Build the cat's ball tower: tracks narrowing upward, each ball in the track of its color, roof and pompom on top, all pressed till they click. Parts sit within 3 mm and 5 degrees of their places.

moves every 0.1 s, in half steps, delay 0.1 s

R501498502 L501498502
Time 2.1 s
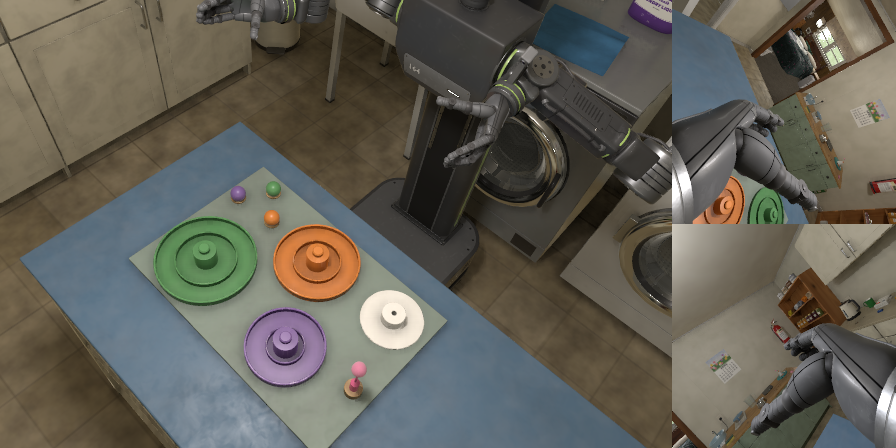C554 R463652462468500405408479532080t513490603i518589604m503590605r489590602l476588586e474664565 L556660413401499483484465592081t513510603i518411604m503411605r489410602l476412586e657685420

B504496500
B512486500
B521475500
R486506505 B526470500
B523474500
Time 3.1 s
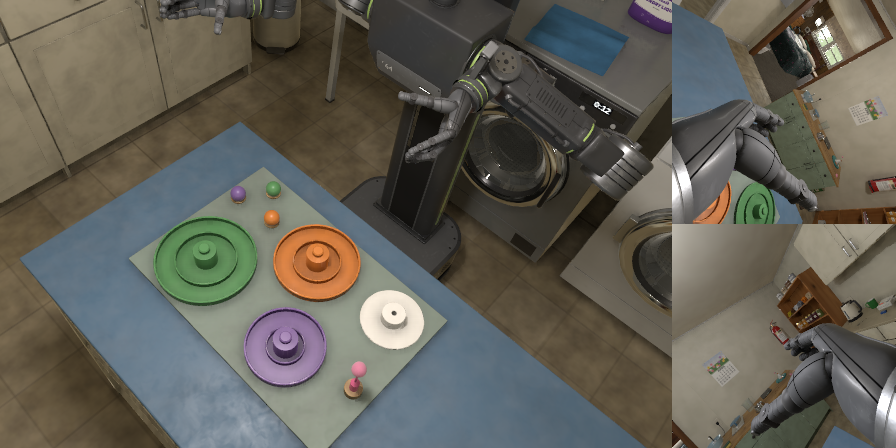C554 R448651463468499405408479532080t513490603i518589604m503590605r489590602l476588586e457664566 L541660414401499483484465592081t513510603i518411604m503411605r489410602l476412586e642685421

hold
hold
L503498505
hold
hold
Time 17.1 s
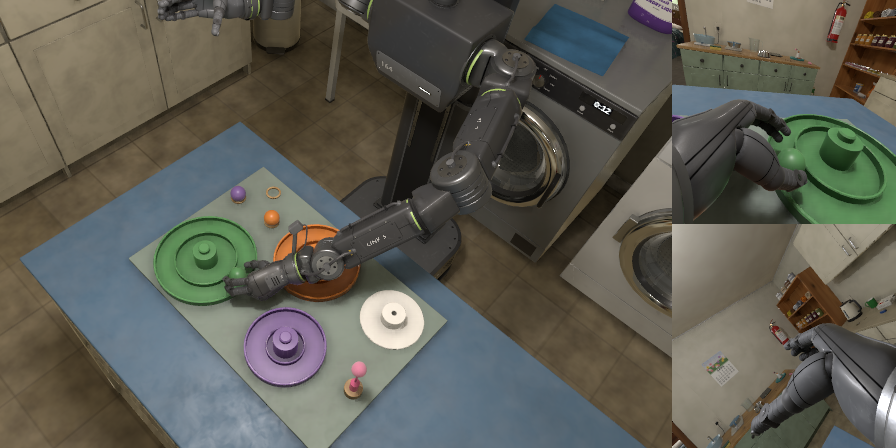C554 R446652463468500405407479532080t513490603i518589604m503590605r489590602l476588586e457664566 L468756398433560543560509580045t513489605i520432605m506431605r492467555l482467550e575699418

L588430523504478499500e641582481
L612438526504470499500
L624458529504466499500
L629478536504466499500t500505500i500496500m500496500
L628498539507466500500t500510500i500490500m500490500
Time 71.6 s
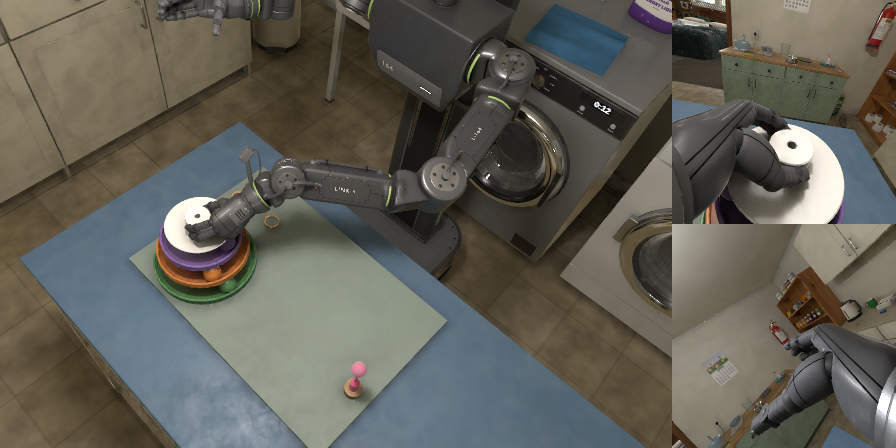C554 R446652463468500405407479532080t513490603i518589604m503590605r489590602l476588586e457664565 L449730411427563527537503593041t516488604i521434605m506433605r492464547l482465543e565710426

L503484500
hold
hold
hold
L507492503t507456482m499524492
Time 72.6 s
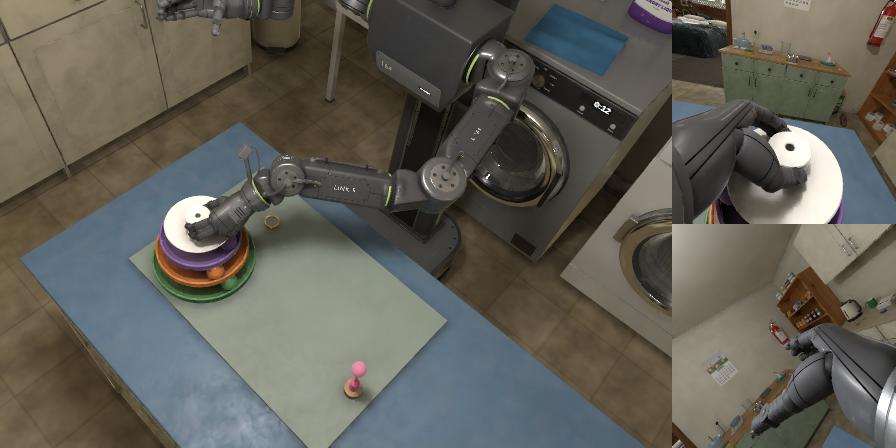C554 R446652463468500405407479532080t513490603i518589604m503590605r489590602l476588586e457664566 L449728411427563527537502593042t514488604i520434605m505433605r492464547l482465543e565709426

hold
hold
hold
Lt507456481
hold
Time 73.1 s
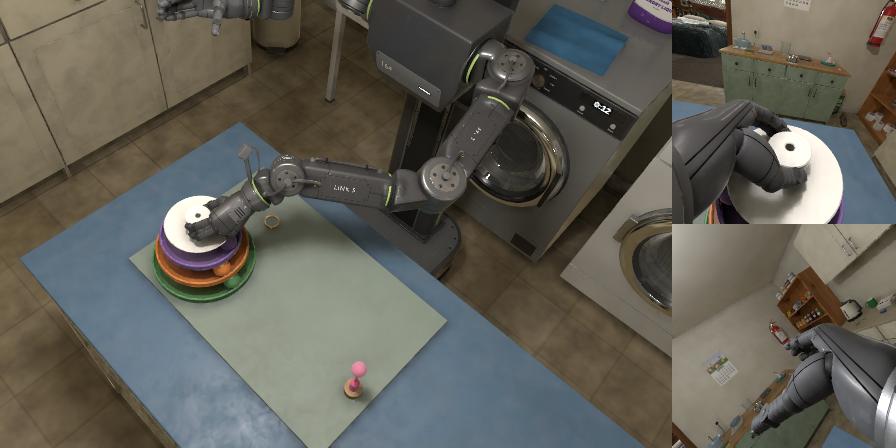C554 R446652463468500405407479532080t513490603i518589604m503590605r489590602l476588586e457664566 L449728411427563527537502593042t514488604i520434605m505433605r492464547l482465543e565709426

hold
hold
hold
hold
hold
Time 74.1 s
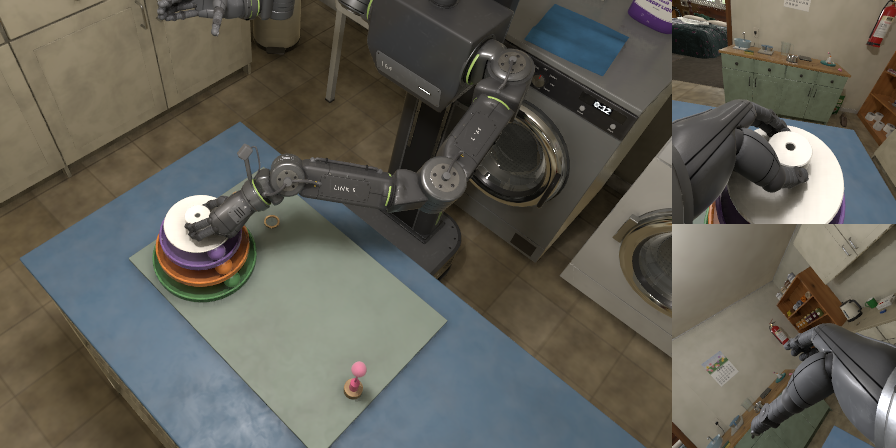C554 R446652463468500405407479532080t513490603i518589604m503590605r489590602l476588586e457664566 L449728411427563527537502593041t515488604i520434605m505433605r492464547l482465543e565709426

hold
hold
hold
hold
hold
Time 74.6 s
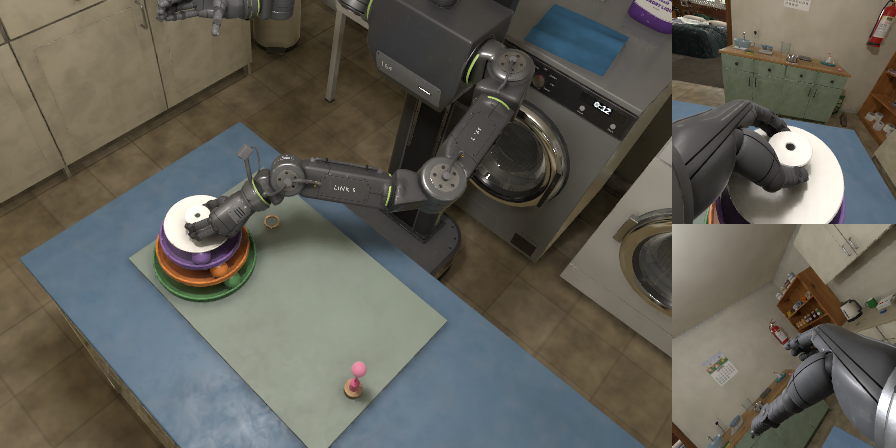C554 R446652463468500405407479532080t513490603i518589604m503590605r489590602l476588586e457664566 L449728411427563527537502593041t515488604i520434605m505433605r492464547l482465543e565709426

hold
hold
hold
hold
hold
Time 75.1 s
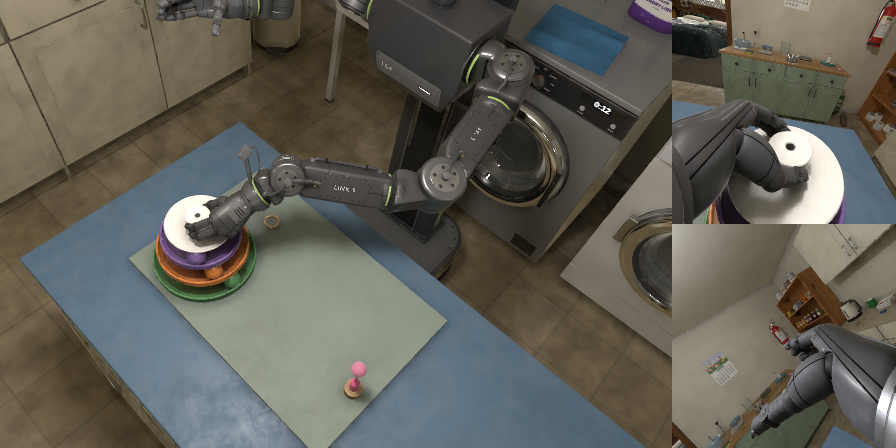C554 R446652463468500405407479532080t513490603i518589604m503590605r489590602l476588586e457664566 L449728411427563527537502593041t515488604i520434605m505433605r492464547l482465543e565709426

hold
hold
hold
hold
hold
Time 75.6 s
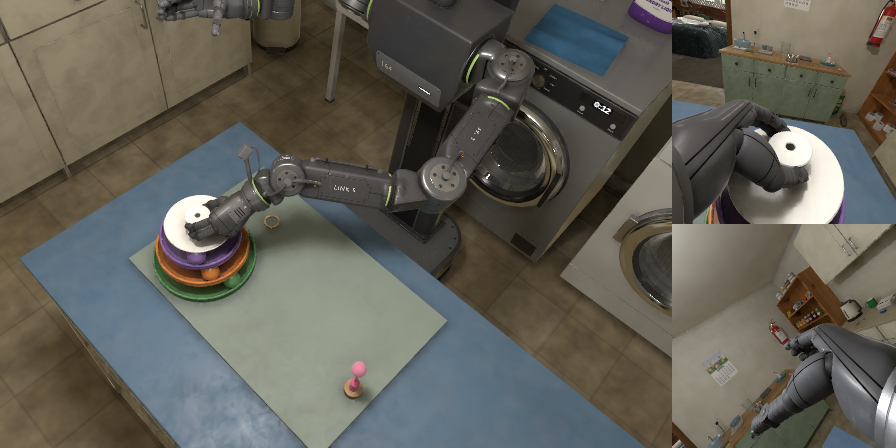C554 R446652463468500405407479532080t513490603i518589604m503590605r489590602l476588586e457664566 L449728411427563527537502593041t515488604i520434605m505433605r492464547l482465543e565709426

hold
L504500502
L504504502t505465489i498519496m499518494
Lt501487498i499507499m500507498
L504502499t499500500i500499500m500499500
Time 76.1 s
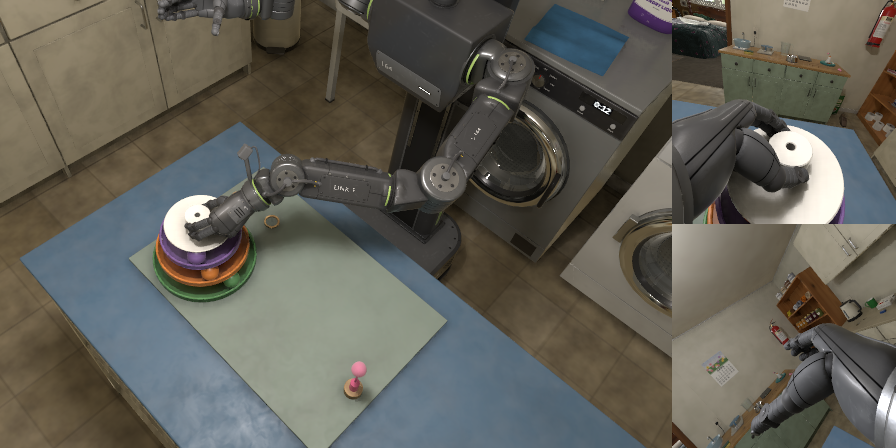C554 R446652463468500405407479532080t513490603i518589604m503590605r489590602l476588586e457664566 L449728411427563527537502593042t516488604i520434605m505433605r492464547l482465543e565710426

Lt500501500
Li500498500m500498500
Lt501499499i500497500m500497500
Lt500503499i500494500m500494500r500501501l500500501
Lt498505500i500493500m500493500r500502503l500500502
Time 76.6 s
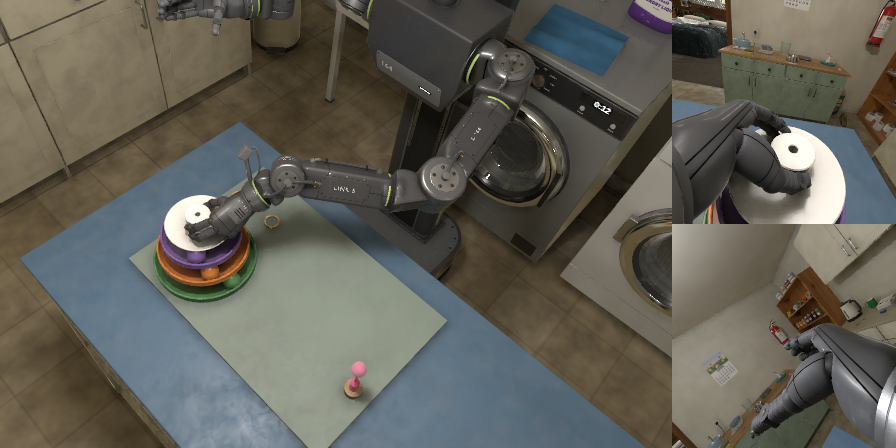C554 R446652463468500405407479532080t513490603i518589604m503590605r489590602l476588586e457664566 L449729411427563527537502593051t515494604i520431605m505431605r492464547l482465543e565710426

Lt497503500i500496500m500496500r500501505l501502504
Lt498500501i500499500m500501500l500501503
Lt499497500m500502500r500500502l501502503
Lm500501500r500500503l501501502
Ll501501502
hold
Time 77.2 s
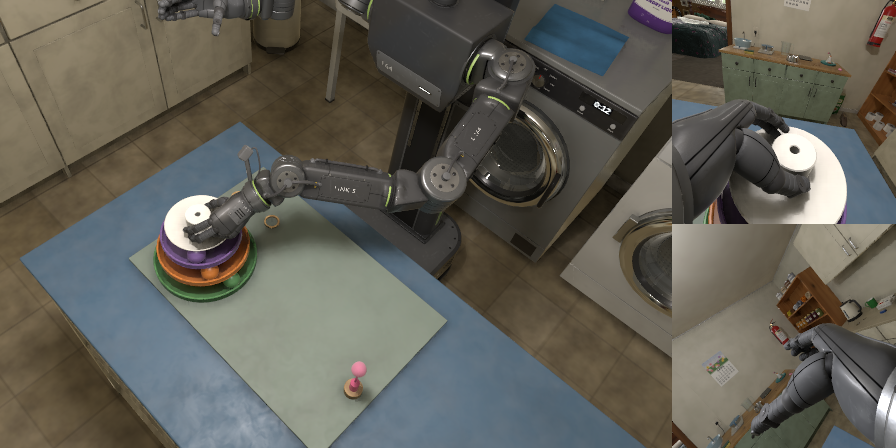C554 R446652463468500405407479532080t513490603i518589604m503590605r489590602l476588586e457664566 L449729411427563527536502593056t513496604i520427605m505427605r492466553l482467548e565710426

Lt500499500r500500502l500500501
Lt500498501l500500501
L504496499t500501501i500498500m500497500
L512484496t499505500i500494500m500494500
L526470491t499506500i500495500
L558466481500496503500t500504500e553490467
L588474469501490504500e580500458
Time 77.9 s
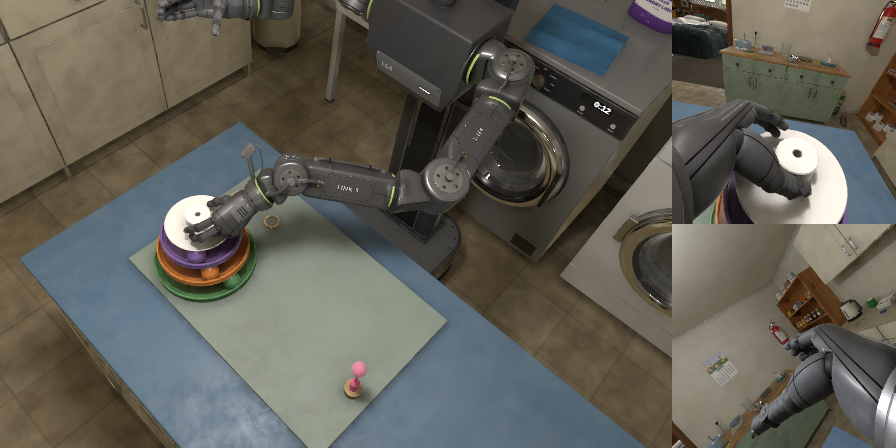C554 R446652463468500405407479532080t513490603i518589604m503590605r489590602l476588586e457664566 L451726410427563527536502593066t512500605i520421606m505422605r492466555l482468550e566709425

L614496460502486506500e606518456
L623518456503482508500e615532465
L627532454501480509500e619536474
L625538455501480509500e620534483
L626540452501480509500e619530491
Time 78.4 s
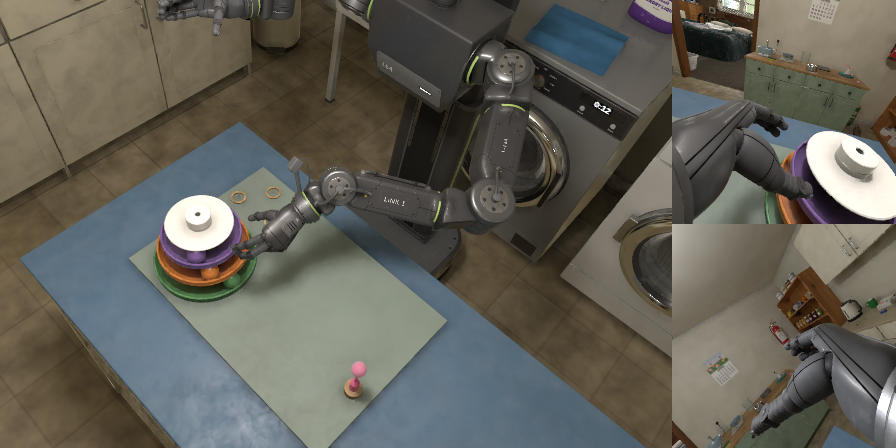C554 R446652463468500405407479532080t513490603i518589604m503590605r489590602l476588586e457664566 L475727401421559518524503597067t513501605i520421606m505421605r492466555l482468550e588713417

L623540449501480509500e615526499
L620540441501480509500e610520505
L617538436501480509500t500499500i500502500m500503500e603514510
L612540430501480509500t500493500i500508500m500508500e595508513
L607540426501480509500t500490500i500511500m500512500e585504516
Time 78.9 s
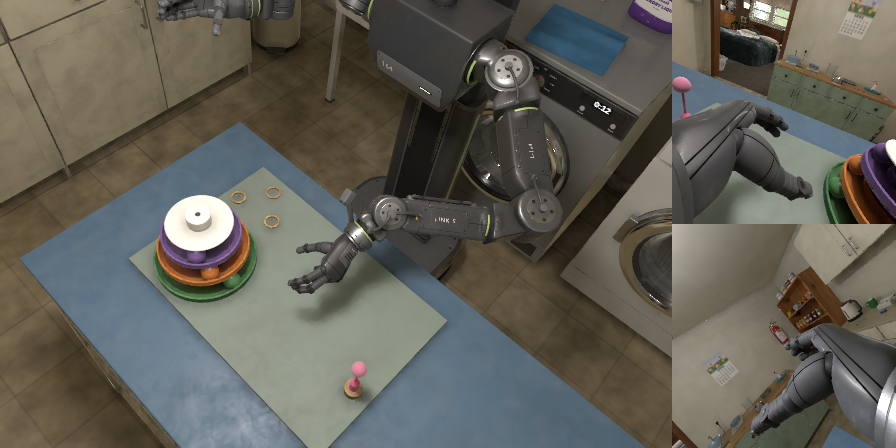C554 R446652463468500405407479532080t513490603i518589604m503590605r489590602l476588586e457664566 L501735388415553506509503600065t513500605i520423606m505423605r492466555l482468550e613718416

L602540420501478509500t500490500i500511500m500512500e573502517
L596538414501478509500t500490500i500506500m500505500
L591538408501478509500t500492500i500505500m500505500
L587536406501478509500t500497499i500504499
L585536402501478509500t501484496i499512498m500512497r500500498l500499499
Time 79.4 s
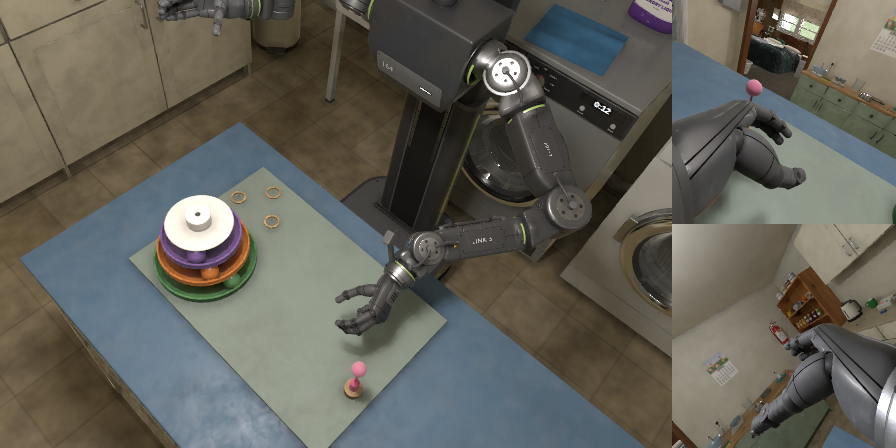C554 R446652462468500405407479532080t513490603i518589604m503590605r489590602l476588586e457664566 L522744369412547493493502600037t513486605i520436606m505436605r492466555l482468550e629719420

L582536405501480509500t500499500i500501500m500501500r499500500l500499500e517508510
L577534408500480507500t501487497i499505499m500505498r500500499l500500499e507510507
L568530420500482507500t499506502i500495501m500495502r500500501l500500501e501510504
L550522440499486506500m500496501
L535514460500490503500t499508501
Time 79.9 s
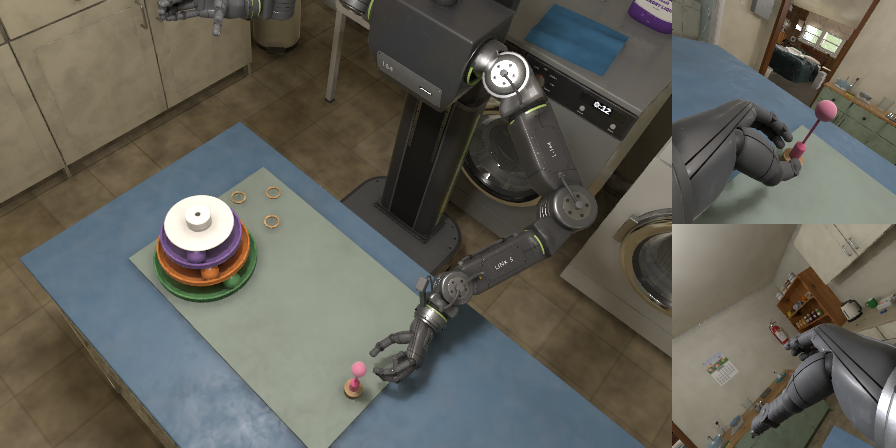C554 R446652462468500405408479532080t513490603i518589604m503590605r489590602l476588586e457664566 L539752349411542481479500598025t513478604i519440605m505440605r492466555l482467550e633720422

L519508482t500503500
hold
hold
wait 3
L497496502
hold
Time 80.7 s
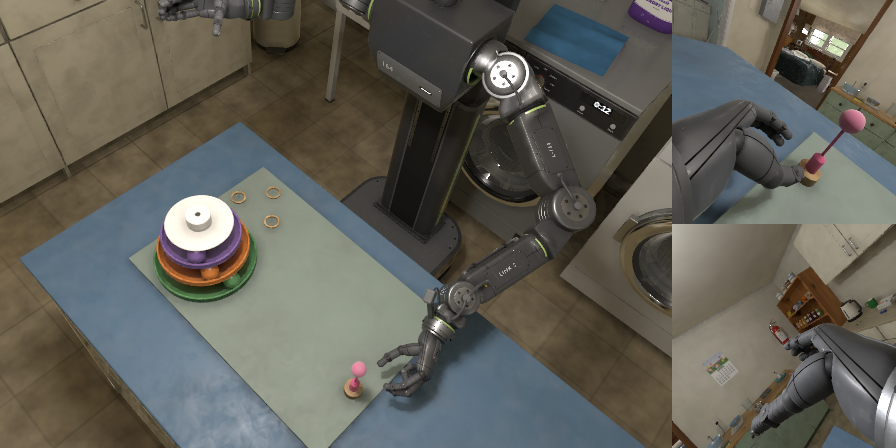C554 R446652462468500405408479532080t513490603i518589604m503590605r489590602l476588586e457664566 L542753345412541478476500597033t512484605i520438605m505438605r492466555l482467550e633721423

hold
L500498503
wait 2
L490502500
L479506498
L461512493
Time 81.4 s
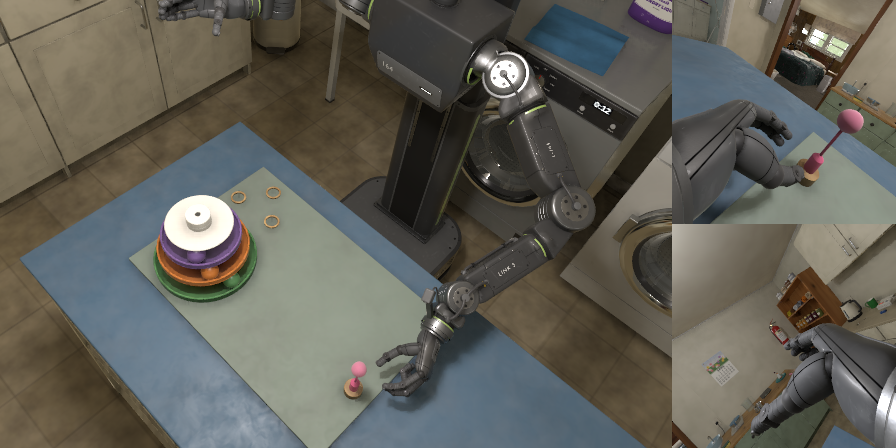C554 R446652462468500405408479532080t513490603i518589604m503590605r489590602l476588586e457664566 L541753345412541478476500597033t512484605i520438605m505438605r492466555l482467550e632722422

L450518492
L449518490
L455516493t500496500i500503500m500503500
L467510494t500494500i500505500m500505500
L476506497i500506500m500505500
